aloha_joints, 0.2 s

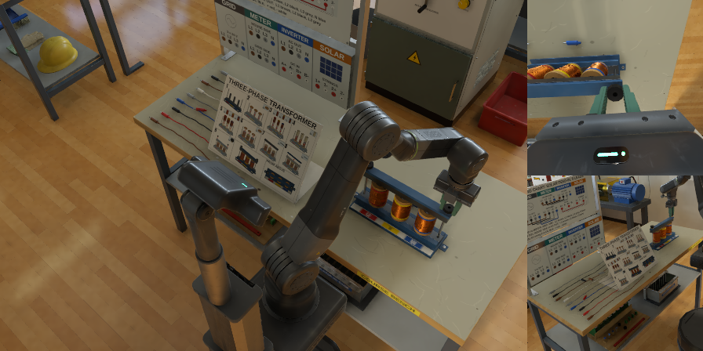R joints 18 36 82 0 62 160, 523 -220 192, 0 0 -100, 4 -100 0, 28. Torso joints 528. Base. Camera -449 -440 1437, 45 45 -77, 66 -75 -5
[0.315, 0.624, 1.427, 0.000, 1.089, 2.789, 0.25, 0.528, 0.000, 0.000, 0.000]

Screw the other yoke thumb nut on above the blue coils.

[0.316, 0.625, 1.430, 0.001, 1.086, 2.803, 0.39, 0.528, 0.000, 0.000, 0.000]
